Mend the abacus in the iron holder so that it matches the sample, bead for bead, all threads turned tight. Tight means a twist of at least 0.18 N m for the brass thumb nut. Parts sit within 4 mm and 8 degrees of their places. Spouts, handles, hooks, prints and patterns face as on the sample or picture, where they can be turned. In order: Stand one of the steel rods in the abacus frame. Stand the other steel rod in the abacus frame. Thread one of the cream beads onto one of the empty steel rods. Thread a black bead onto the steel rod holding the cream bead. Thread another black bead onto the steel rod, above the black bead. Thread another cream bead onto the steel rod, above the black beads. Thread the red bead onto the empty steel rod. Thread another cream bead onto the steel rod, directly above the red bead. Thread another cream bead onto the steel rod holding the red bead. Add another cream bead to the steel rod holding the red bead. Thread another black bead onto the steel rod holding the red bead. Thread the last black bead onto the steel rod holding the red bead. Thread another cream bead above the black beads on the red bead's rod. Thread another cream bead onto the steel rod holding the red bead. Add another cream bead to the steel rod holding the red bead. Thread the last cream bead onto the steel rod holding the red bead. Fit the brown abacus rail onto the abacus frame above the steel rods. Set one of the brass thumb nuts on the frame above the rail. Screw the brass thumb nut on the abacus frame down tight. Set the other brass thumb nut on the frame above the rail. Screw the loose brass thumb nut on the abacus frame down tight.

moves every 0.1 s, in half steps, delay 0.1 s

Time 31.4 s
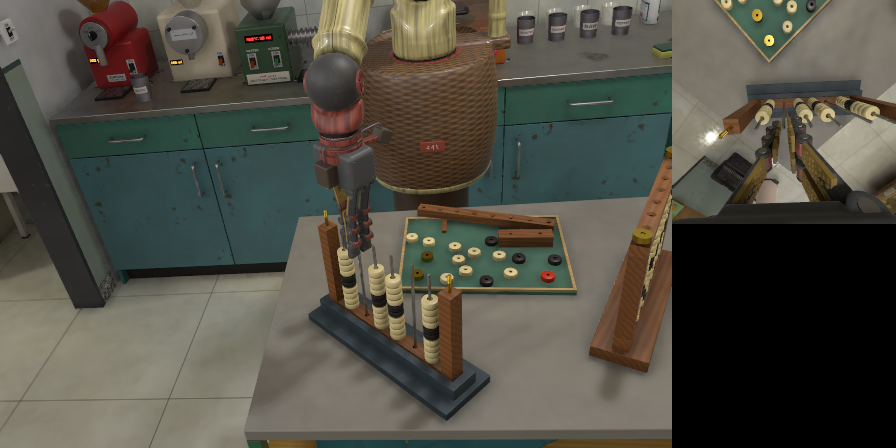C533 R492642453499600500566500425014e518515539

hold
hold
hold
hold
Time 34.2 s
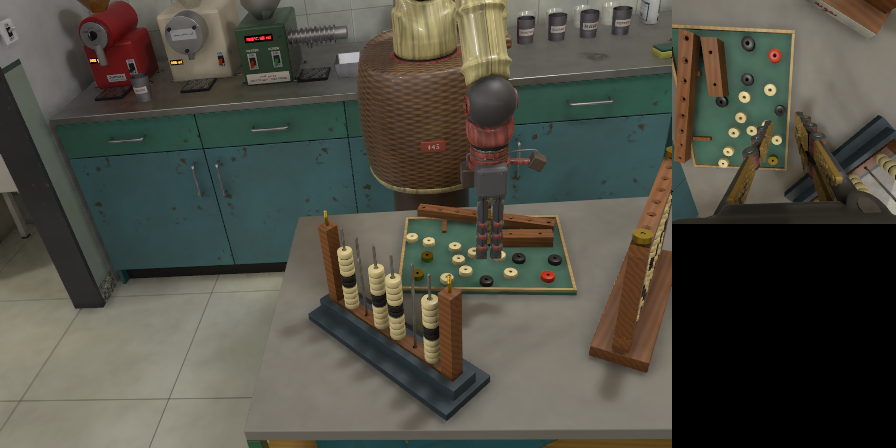C533 R555668477499600501490501401034e550514540

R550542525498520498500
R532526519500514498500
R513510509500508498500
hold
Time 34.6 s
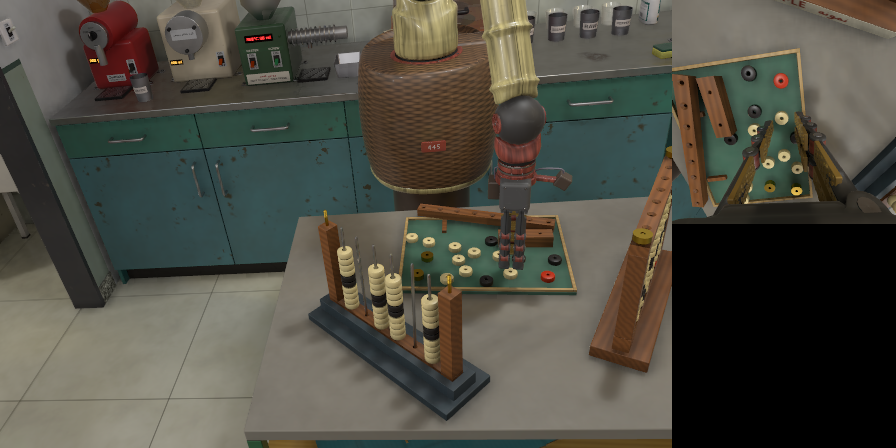C533 R566679482499600500474500403034e558520538

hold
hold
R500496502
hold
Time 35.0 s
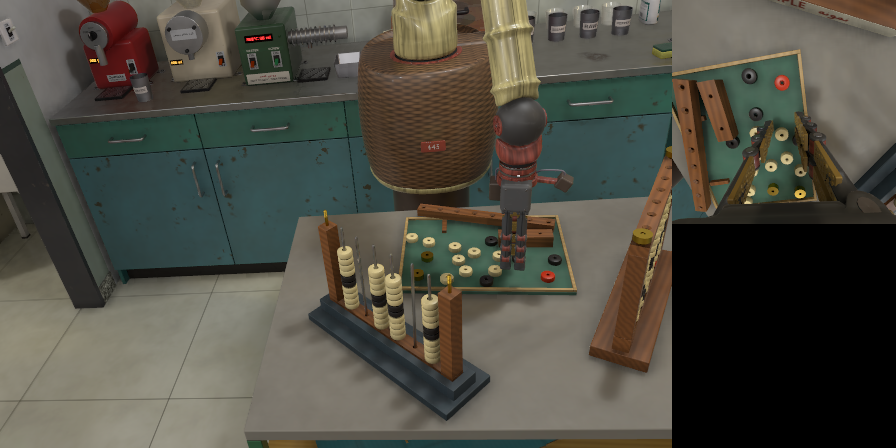C533 R567679482500600500473500404034e558521538

R497496514500504500500
R491496535500510500500
R487496555498514500500
R484496565498518500500
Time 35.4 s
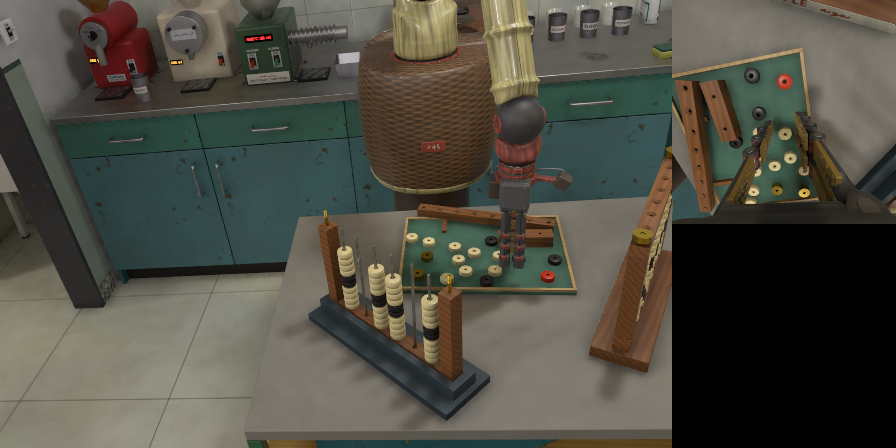C533 R566679486500600500469500405034e557518540

R487496559500516500500
R490498543502512500500
R494498524500508500500
R495498512
